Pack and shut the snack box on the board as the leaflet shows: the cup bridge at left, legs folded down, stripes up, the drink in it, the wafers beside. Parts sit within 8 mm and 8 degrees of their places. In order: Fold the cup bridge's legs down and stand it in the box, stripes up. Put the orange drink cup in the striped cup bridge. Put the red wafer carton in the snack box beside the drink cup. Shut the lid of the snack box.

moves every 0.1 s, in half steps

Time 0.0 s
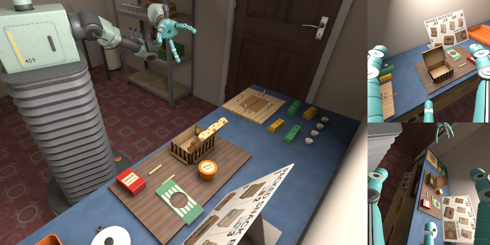C537 R362571391581532550559466426142t500418647i571541647m429541647e266509391 L494573479539532414420465451142t500582647i571459647m429459647e450610567

R499498502 L499498502
B503502502
B512506507
R500498500 L500498500 B524511515
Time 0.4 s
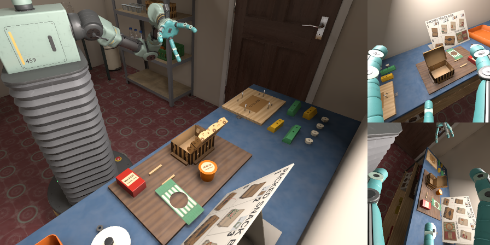C537 R365570390580532551559466427142t500418647i571541647m429541647e269509389 L495572480540531414420466450142t500582647i571459647m429459647e451610566

B535517522
B544522528
B551526533
B555527536
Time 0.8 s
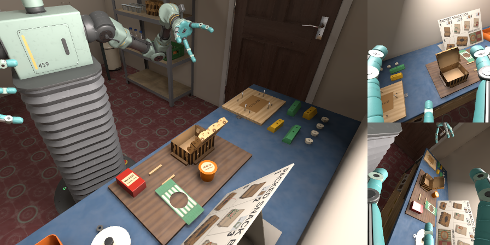C537 R392571379575532557566467432142t500418647i571541647m429541647e293509373 L514572480547532418425465443142t500582647i571459647m429459647e461610564

B556528536
B554527534
B550525532
B543521527
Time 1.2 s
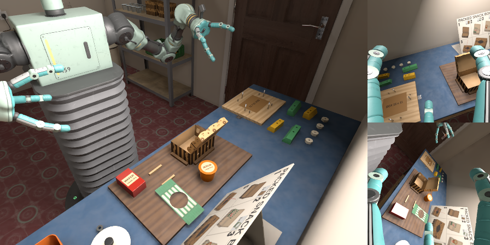C537 R423571371569532564572467439142t500418647i571541647m429541647e325509355 L535573483555532423431465437142t500582647i571459647m429459647e473610561

B533517521
B522511514
B510505507
hold
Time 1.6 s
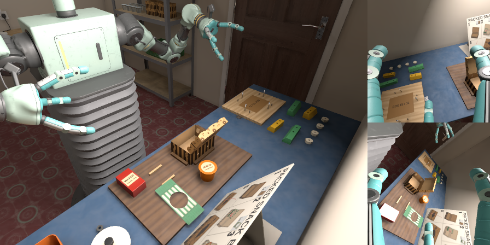C537 R435571369567532567574467442142t500418647i571541647m429541647e340509348 L543573485557532425433465434142t500582647i571459647m429459647e479610560

hold
hold
hold
hold
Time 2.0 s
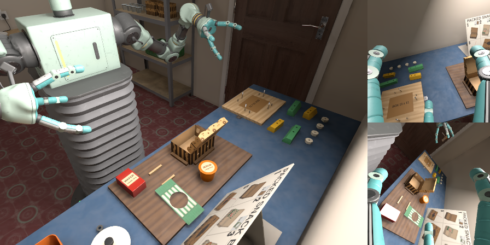C537 R433570369567532567574466442142t500418647i571541647m429541647e340509348 L541572485557532425433465434142t500582647i571459647m429459647e479610560

hold
hold
hold
hold
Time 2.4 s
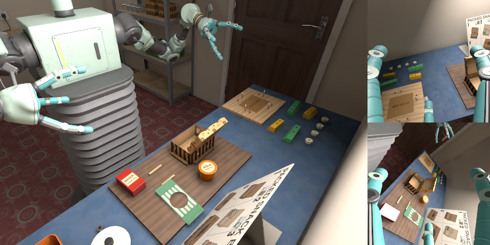C537 R434570369567532567574466442142t500418647i571541647m429541647e340509348 L542572485557532425433465434142t500582647i571459647m429459647e480610560

hold
hold
hold
hold
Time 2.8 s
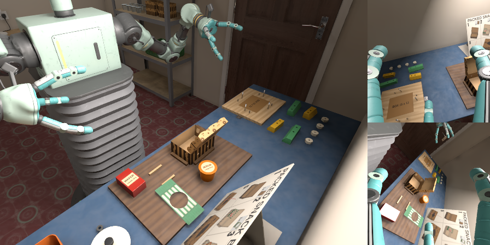C537 R434571369567532567574467441142t500418647i571541647m429541647e340509348 L542573485557532425433465434142t500582647i571459647m429459647e480610560

hold
hold
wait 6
R492500501492496494500 L493506489498504506500t500492500i493504500m507504500
R483502499482492485500 L488518474494510516500t500488500i489506500m511506500
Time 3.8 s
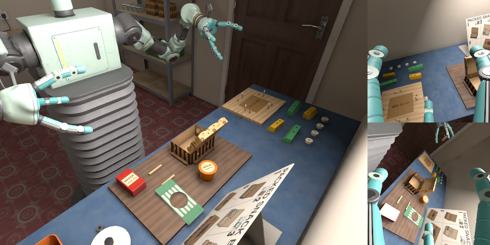C537 R434571369567532567574466442142t500418647i571541647m429541647e340509348 L542573485557532424433465435142t500580647i569460647m431460647e480610560

R471508497460486470500 L478536442492520532500t500489500i490506500m510506500
R461514494442478454500 L469552412489532548500t500492500i491505500m509505500
R452520489424472442500 L456562380489542561500t500494500i490506500m510506500
R449524483411466431500 L443566359489550569500t500495500i490506500m510506500
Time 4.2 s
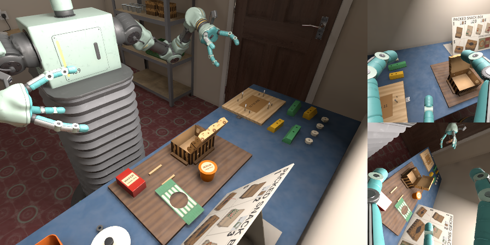C537 R429573368568535564569439461142t500418647i571541647m429541647e332514348 L538580473539538416434448446114t500566647i556468647m445468647e484610558

R449526481402464427500 L431560349495556571500t500494500i491505500m509505500
R451526480401462425500 L419550347499560570500t500493500i490506500m510506500
R459524481406464432500 L416536357507560563500t500492500i490506500m510506500e604452438
R466520482412468437500 L416526370511558556500t500492500i490506498m510506498
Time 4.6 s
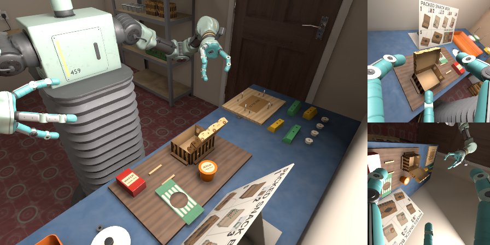C537 R422577365571540558541410512142t500418647i571541647m429541647e318525348 L526589450497543410445424466089t500558647i543475647m457475647e497605550

R470518483418472445500 L418516383514554548500t500492500i490506493m510506493
R473516485424474450500e445570509 L421510395516550540500t500492500i490506489m510506489
R475514487429474454500e450568510 L422506404520548535500t500492499i489506488m511506488e587472393
R476512488431474455500e454568511 L423504408521546531500t500489493i490506492m510505492e577496367
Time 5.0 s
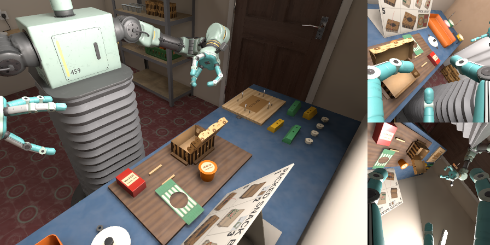C537 R418580362574543552511416553142t500418647i571541647m429541647e309535350 L512592432462546420456415473061t500548647i529483636m471483636e512598538

R477512486429474454500 L420506402527546527500t500488490i491505496m509505496e571508340
R477512486425472453500 L415508396532548524500t500488488m505503499e562510320
R479516488419470451500 L406514385539548522500t500488492i496502500m504503500
R478518489409466447500 L396522375548550517500t500491496
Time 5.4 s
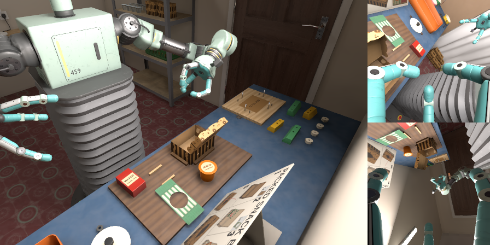C537 R415582360578543546483443581142t500418647i571541647m429541647e302546352 L500594417437549439461413469037t500531634i521488632m479488633e522599513

R481520492401462444500 L392536364556546510500t500493499
R484520494394458443500 L393554359562540500500t500495500m501500500
R490522497391454443500 L403576360563530487500t500503501i494504497m506503497
R497522503390450445500 L419598365561522473500t500498500i500501500m501500500
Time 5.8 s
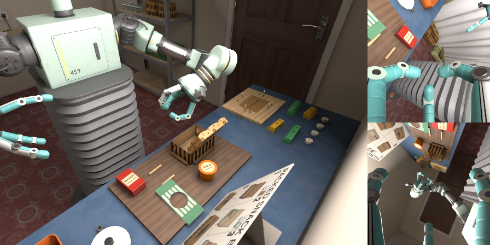C537 R413586358582542540456500590142t500418647i571541647m429541647e297561355 L483601397425560472456423453030t500525633i519489632m481489632e524595477

R504524511390448448500 L446616377556512461500i501499500m499499500
R511524515392446449500 L476628389549504447500e446452333
R517524520392444452500 L509630401540498437500i501499501m498499501
R525526523392440455500 L547626412533494426500
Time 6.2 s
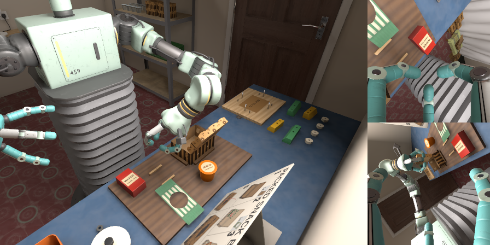C537 R414590359582542539443558558142t500418647i571541647m429541647e298558354 L478621379440580496439451438030t500523633i519489632m481489632e517588450

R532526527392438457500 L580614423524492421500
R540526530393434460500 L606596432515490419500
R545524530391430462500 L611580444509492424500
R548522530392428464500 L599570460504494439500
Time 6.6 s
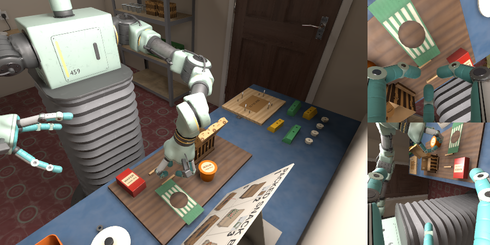C537 R420595362578547541450586496142t500418647i571541647m429541647e307547348 L492638367476597505429486431030t500523633i520489633m480488633e510580435

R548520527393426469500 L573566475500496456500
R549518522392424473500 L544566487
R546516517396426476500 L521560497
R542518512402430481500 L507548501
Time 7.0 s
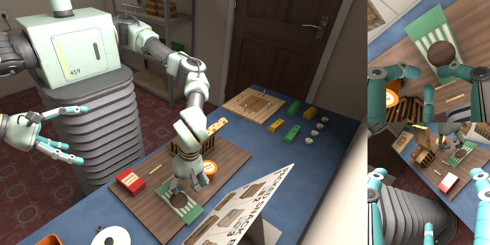C537 R427598365570559540477572434142t500418647i571541647m429541647e320538342 L502649364495600505429500430030t500523633i520489633m480488633e505582431

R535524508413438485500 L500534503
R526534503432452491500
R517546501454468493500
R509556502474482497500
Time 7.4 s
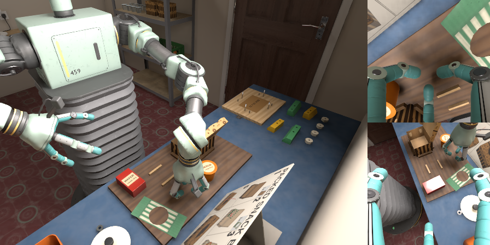C537 R432604366564570533504540409142t500418647i571541647m429541647e332529340 L502653364495600505429500430030t500523633i520489633m480488633e504585431

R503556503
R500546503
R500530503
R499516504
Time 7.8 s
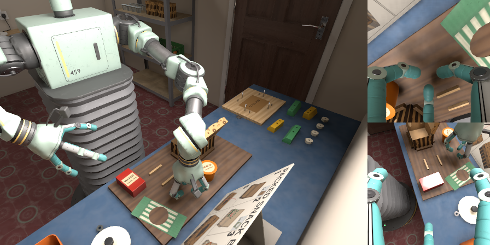C537 R432612365563571532508535407142t500418647i571541647m429541647e337530338 L502653364495600505429500430030t500523633i520489633m480488633e504585431

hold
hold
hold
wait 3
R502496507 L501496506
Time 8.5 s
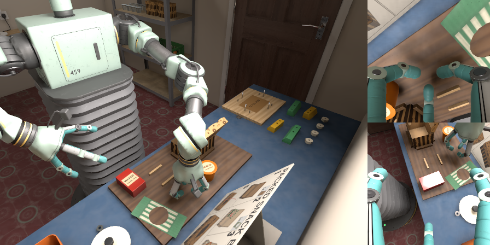C537 R432613365563571532507535407142t500418647i571541647m429541647e338531337 L502653364495600505429500430030t500523633i520489633m480488633e504585431

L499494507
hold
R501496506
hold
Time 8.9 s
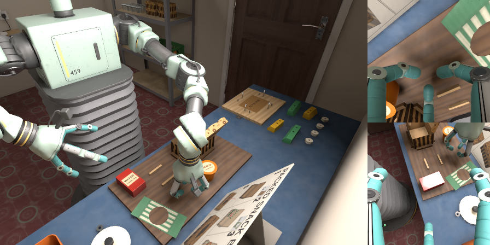C537 R432613366563571532507535407142t500418647i571541647m429541647e338530338 L502653364495600505429500430030t500523633i520489633m480488633e505585432

R499496504
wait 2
L494494498500498500500
L482490490500492497500
L460486477498482496500e472506474
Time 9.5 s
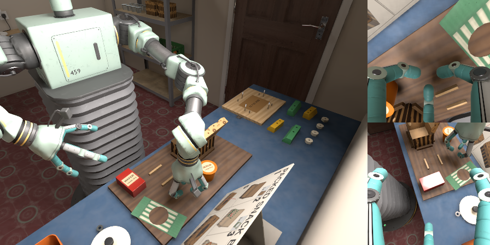C537 R432612366563571532507535407142t500418647i571541647m429541647e338530338 L500652363496600505430500429030t500523633i520489633m480488633e504584431

L435482462495470493500
L420488452495462493500
L416498451494458492500
L430508460495464493500
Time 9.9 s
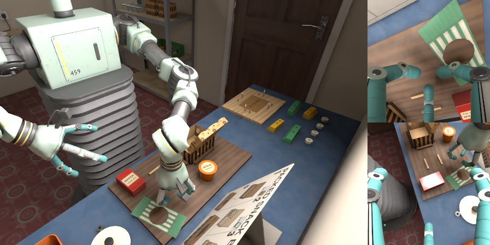C537 R432612366563571532507535407142t500418647i571541647m429541647e338530338 L489651356499600502445501417030t500523633i520489633m480488633e498586426

L451514475495472496500e461508472
L473512488e476502482
hold
hold
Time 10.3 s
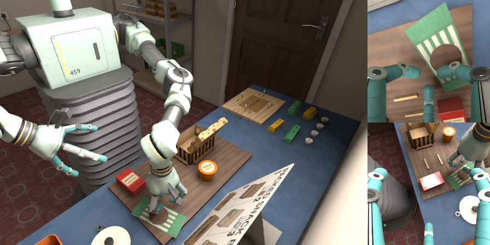C537 R432612366563571532507535407142t500418647i571541647m429541647e338530338 L485653353500600500453500412030t500523633i520489633m480488633e494587423

hold
hold
L499504502498500499500
L499510502
L500522503
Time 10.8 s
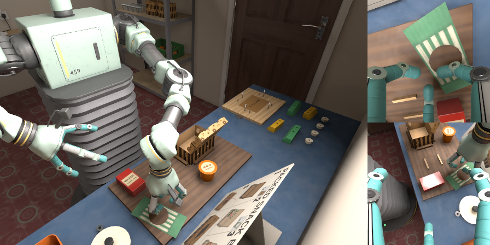C537 R432612366563571532507535407142t500418647i571541647m429541647e338530338 L484655353500600500453500412030t500523633i520489633m480488633e494587423

L500530503
L501532506
L499528504
L500520503
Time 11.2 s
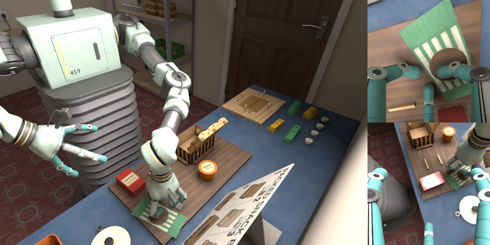C537 R432612366563571532507535407142t500418647i571541647m429541647e338530338 L485659353500600500453500412030t500523633i520489633m480488633e492590423

L500514503
hold
hold
hold
Lt500496500i497502500m503502500
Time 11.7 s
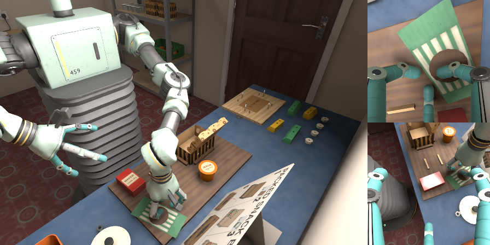C537 R432612366563571532507535407142t500418647i571541647m429541647e338530338 L484660353500600500453500412030t500523633i519488632m480488632e492590423

Lt500495500i496503500m504503500
L501508506
Lt500496500i496503500m504502500
L501506506i496503500m504502500
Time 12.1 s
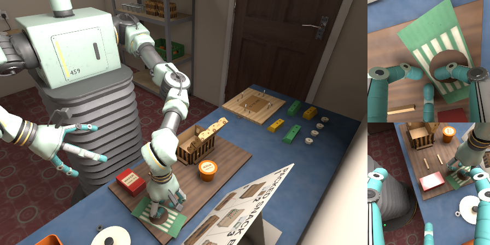C537 R432612366563571532507535407142t500418647i571541647m429541647e338530338 L485660353500600499453500412022t500518632i516490632m483490632e492590423

Lt500497500
L501506506t500497501i496502501m504502501
Lt500497501i496502501m504502501
L501508506t500496500i496502500
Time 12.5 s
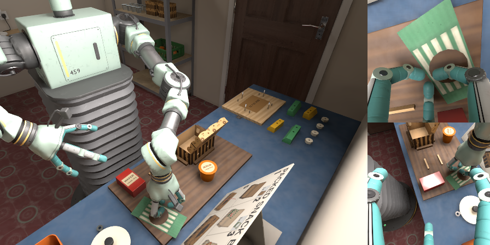C537 R432612366563571532507535407142t500418647i571541647m429541647e338530338 L485660353500600499453500412015t500515633i513493633m486492633e492590423

Lt500496500i496503500m504503500
L501508506t500496500i496503500m504503500
Lt500496500i496502500
L499506504t500496500i496502500m504502500
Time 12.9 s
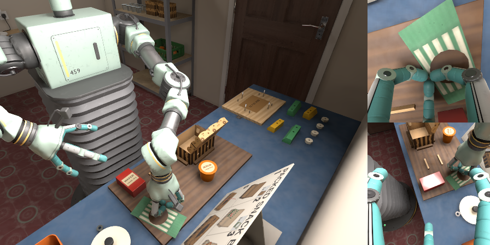C537 R432612366563571532507535407142t500418647i571541647m429541647e338530337 L485660353500600500453500412006t500511632i509495632m489494632e492590423

Lt500501500i496502500m504502500
Lt500501500i496503500m504502500
Li495503500m505503500
hold
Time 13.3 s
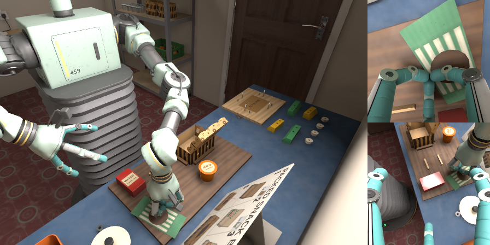C537 R432612366563571532507535407142t500418647i571541647m429541647e338530337 L485660353501600500453500412003t500512633i507496633m492496633e492590423

Lm505502500
Lt500497498i496502497m504502497
Lt500496497i495502496m505502496
Lt500495497i495503496
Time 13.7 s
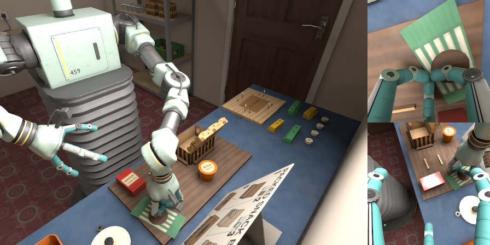C537 R432612366563571532507535407142t500418647i571541647m429541647e338530337 L485660353501600500453500412002t500512632i506496633m493496632e492590423

L499506504t500496498
L499504504m505503497
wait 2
L499502504
L499498504
L499492504500498500500
L499484504500494503500
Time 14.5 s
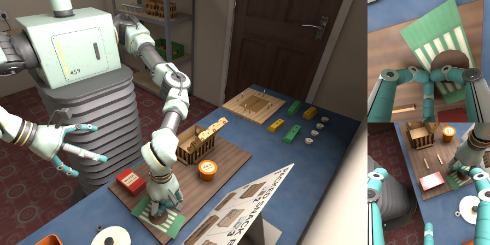C537 R432612366563571532507535407142t500418647i571541647m429541647e338530338 L485660353500600500453500411002t500511632i506496633m493496633e492590423

L499472507498482506500
L498458512497466510500
L495448519494446516500
L490442525494428523500
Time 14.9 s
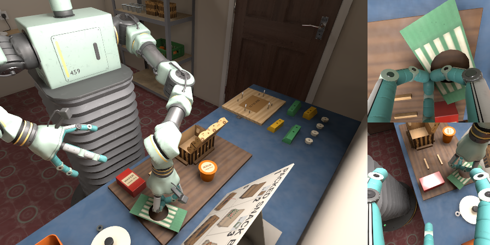C537 R432612366563571532507535407142t500418647i571541647m429541647e338530338 L484654354495600498470496405002t500511632i506496633m493496633e495589425

L487440531497414529500
L485442537499406533500
L482444540502404535500e536536553
L481444541506402536500
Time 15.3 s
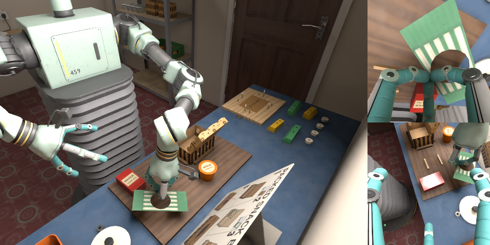C537 R432612366563571532507535407142t500418647i571541647m429541647e338530338 L481646359481598491519494402002t500511632i506496633m493496633e503592433

L480446543509404539500
L481446544512404541500
L483446546517406542500
L486446545520408545500
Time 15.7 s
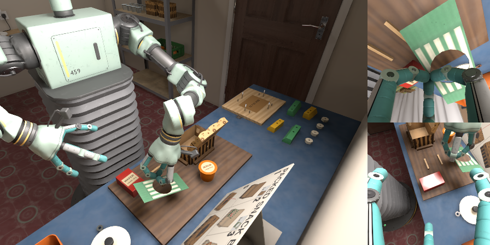C537 R432612366563571532507535407142t500418647i571541647m429541647e338530338 L478638365467593484564509424002t500511632i506496633m493496633e507598442

L487446547524410546500
L490446546526410547500e500548544
L490446549530412548500e495550540
L492448550533414551500
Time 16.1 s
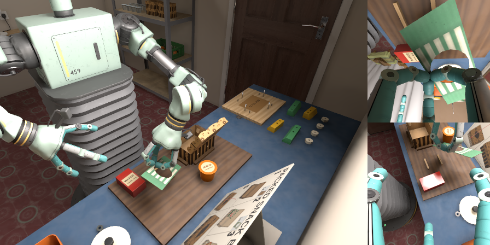C537 R432612366563571532507535407142t500418647i571541647m429541647e338530338 L476630371454586477586536463002t500511632i506496633m493496633e508605449

L492450550537418552500
L492452550539420553500e495538537
L492454548539426550500e493534536
L491458545536434548500
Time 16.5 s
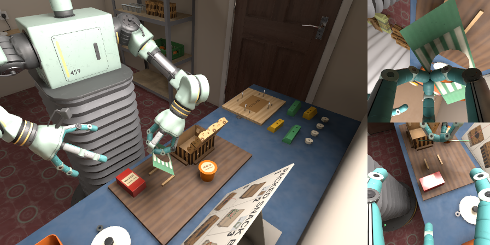C537 R432612366563571532507535407142t500418647i571541647m429541647e338530338 L474622378443577471578562509002t500511632i506496633m493496633e507612455

L492464538529448540500
L494474526523464529500
L496484517514478517500
L498492509508490509500
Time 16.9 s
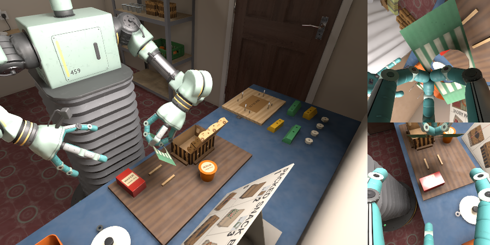C537 R432612366563571532507535407142t500418647i571541647m429541647e338530337 L473619382437571468564570531002t500511632i506496633m493496633e505616459

L499494504
hold
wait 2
R499496502
R497496497498502499500
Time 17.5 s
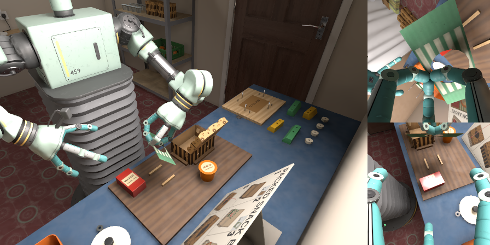C537 R432612366563571532507535407142t500418647i571541647m429541647e338530337 L473618382437571468563571532002t500511632i506496633m493496633e505617459

R492494491497504500500
R487494484497506500500
R481490476496508502500
R474490468496512502500
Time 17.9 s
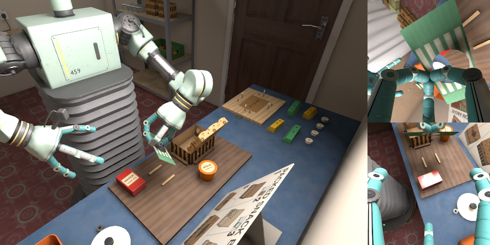C537 R431612363564571530505534406142t500418647i571541647m429541647e335530338 L473618382437571468563571532002t500511632i506496633m493496633e505617459

R468486460494514501500e453504516
R463486456494518501500e443506518
R459484453496520499500e438510521
R454484449497522500500
